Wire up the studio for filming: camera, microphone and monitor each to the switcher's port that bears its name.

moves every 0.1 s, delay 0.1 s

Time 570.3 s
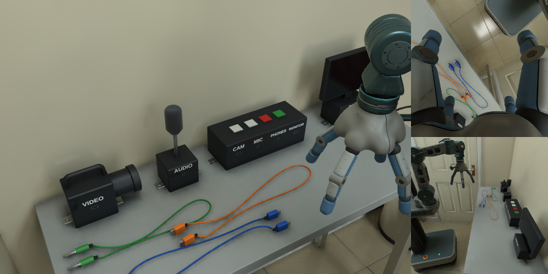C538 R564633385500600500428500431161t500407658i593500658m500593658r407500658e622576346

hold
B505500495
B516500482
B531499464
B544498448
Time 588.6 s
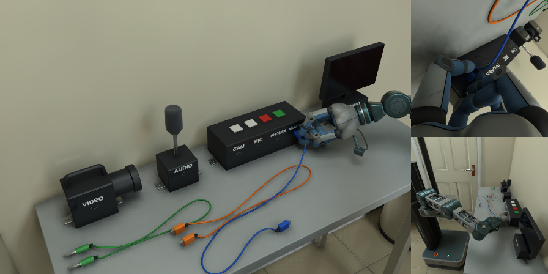C538 R566684488409542508459409502009t500472657i485500630m500500649r523500597e639642427

Rt500480499m500492498
R500502501t500489504m500494498
Rt500498505m500496496
Rt500504504m500499497
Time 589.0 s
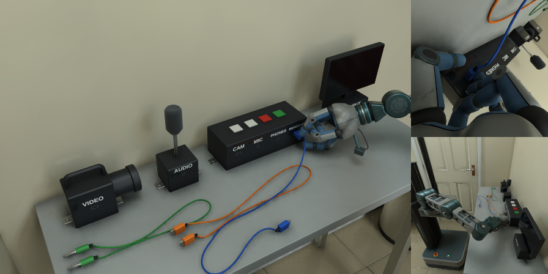C538 R566683488409541508459409502026t500453655i485500629m500498652r523500597e640642427

Rm500504499
Rm500506500
Rm500506499
Rm500503499
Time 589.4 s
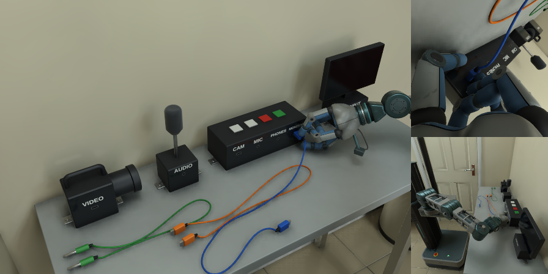C538 R566684488409542508459409503026t500457659i485500629m500501651r523500597e639642427

Rt500501500m500499499
Rt500502499m500496500
Rt500503499m500496500
Rt500503499
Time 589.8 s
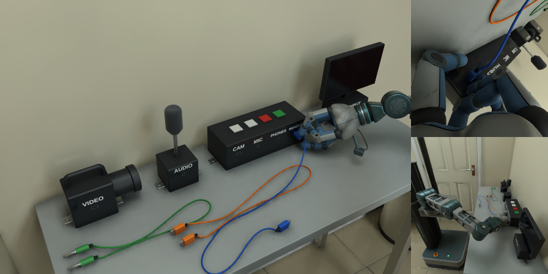C538 R566684488409542508459409503025t500458658i485500630m500502650r523500597e639642427

Rm500496500
Rm500495500
Rm500494499
Rm500494497
Rm500494496
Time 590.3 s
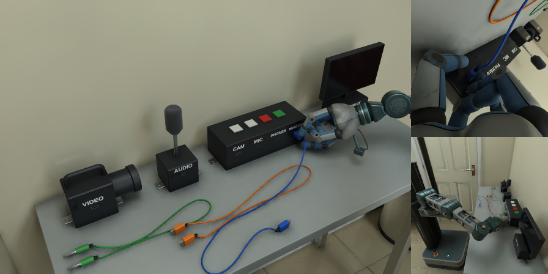C538 R566684488409541508459409502020t500460658i485500630m500500652r523500597e639642427

Rm500495494
R506500501m500497495
R517498503m500499496
R522491501503500498500m500499496e502431514
R515483493508499496500m500500499e492400511
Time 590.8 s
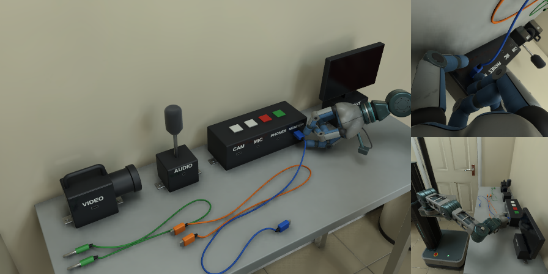C538 R571683489409542508458409503020t500460658i485500629m500499648r523500597e641642427

R505481482514497493500m500500501e488407495
R500483473517496490500m500500502e489428476
R498481473519496489500
R496489478518496489500
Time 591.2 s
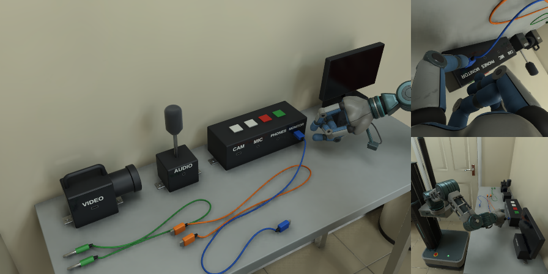C538 R573677486412546513452413487021t500461658i485500629m500500649r523500597e639612426

R495493481516496489500
R494493480516495489500
R494494480516495489500
R493495481516495488500
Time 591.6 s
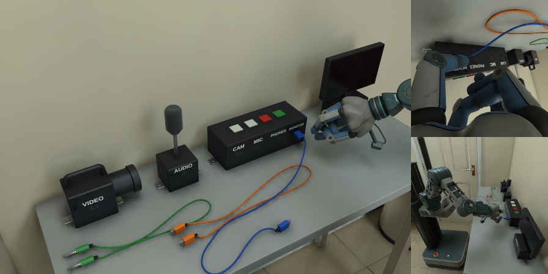C538 R571673476420556522440430461021t500461658i485500629m500500650r523500597e636598413

R492495480515495488500
R492496480515494488500
R493497481514494488500
R493497481514494487500
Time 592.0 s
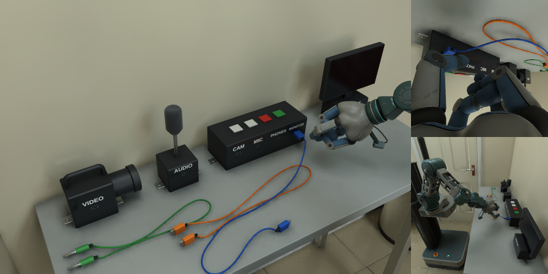C538 R568672468428563530434452442021t500461658i485500629m500500650r523500597e632589400

R492497480514494487500
R492497480514494487500
R492498481513493486500
R491499481512493485500
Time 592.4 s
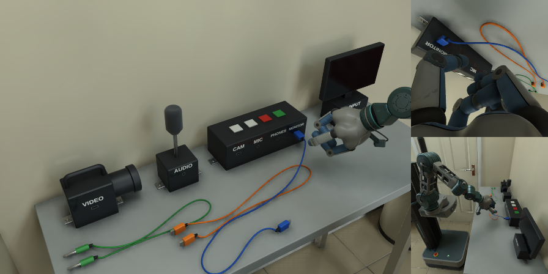C538 R565671460437568537433478429021t500461658i485500629m500500650r523500597e629583387

R491499481512493485500
R492499480512492486500
R492499480511492485500
R491500481510492485500
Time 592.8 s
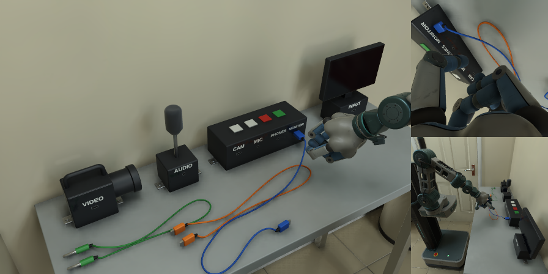C538 R563670453446573543439501421021t500461658i485500629m500500650r523500597e627579377

R490500481510492485500
R491501481510492484500
R491501481509492484500
R491501482508492484500
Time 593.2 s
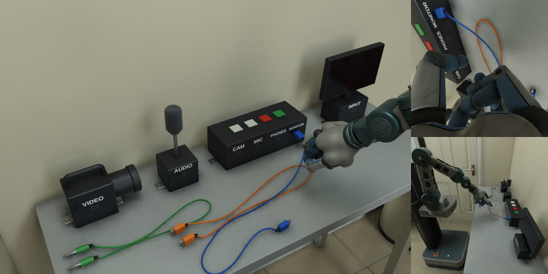C538 R559671444459577549454529416021t500461658i485500629m500500650r523500597e626578371

R491502482508492484500e493501499
R491502481508491483500
R491502480507491483500
R490502482507491483500
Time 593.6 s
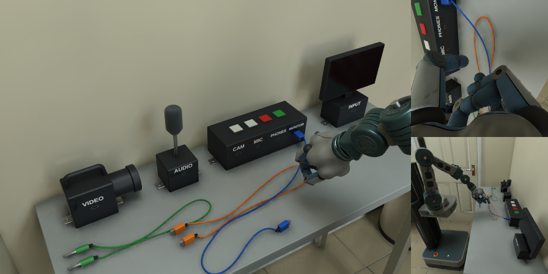C538 R556671436471579554474547416021t500461658i485500629m500500650r523500597e624578370

R491503482506492483500
R491503481505491483500
R490504482505491483500
R490505482505491482500
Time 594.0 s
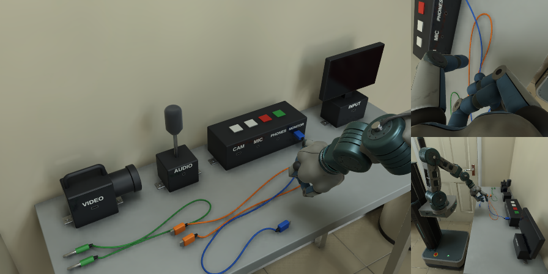C538 R552672429483580558497558419021t500461658i485500629m500500650r523500597e617578373

R491505481504491482500
R491505482503492482500
R491506483503492482500
R490508482502491482500
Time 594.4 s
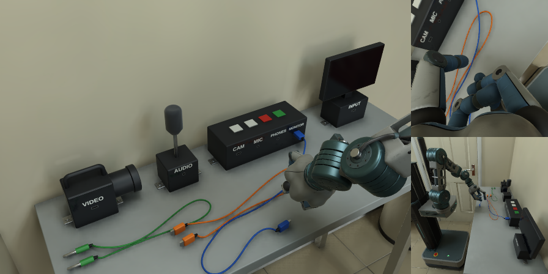C538 R549674421496579561523560423021t500461658i485500629m500500650r523500597e605579374

R491508482501491482500e464504499
R492508483501492481500
R491510484500492481500
R492511484500492482500
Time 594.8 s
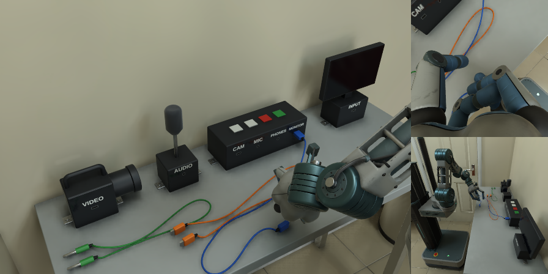C538 R545678414509577563548552429021t500461658i485500629m500500650r523500597e590581373

R493513487499492482500e463507493
R494515489499492482500
R495515492498493484500
R498511495498495488500
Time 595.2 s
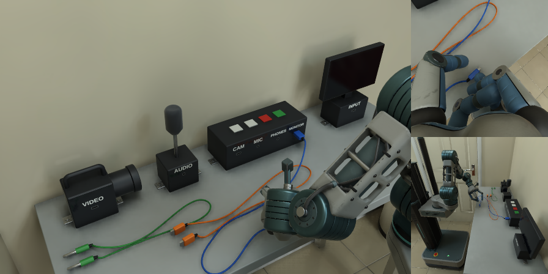C538 R543683408522574564567536436021t500461658i485500629m500500650r523500597e574584369

R499507498499497493500
hold
R500501500
hold
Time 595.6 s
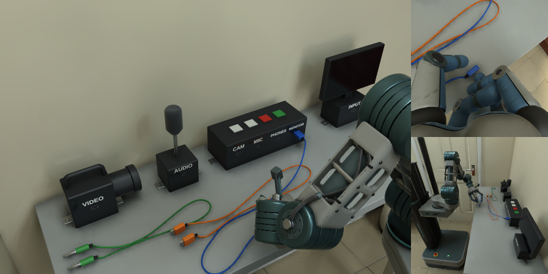C538 R543686407526572564573529438021t500461658i485500629m500500650r523500597e568587367

hold
R500510500
R500520500499500500500
R500523500
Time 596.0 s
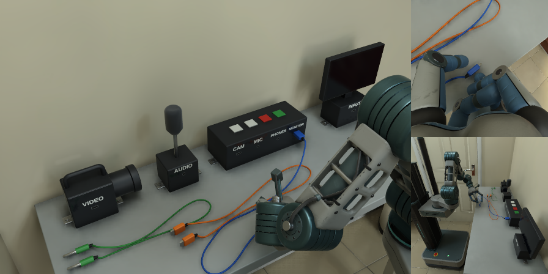C538 R543689408526572564572529438021t500461658i485500629m500500650r523500597e567587367

R500520500
R500515500
R500510500
R500505500
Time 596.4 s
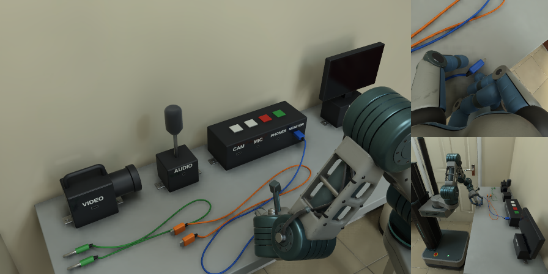C538 R543696408526573564572529437021t500461658i485500629m500500650r523500597e562591366

hold
Rm500501502
Rm500502503
Rm500503504
Rt500517502m500502502
Rt500519500m500501500
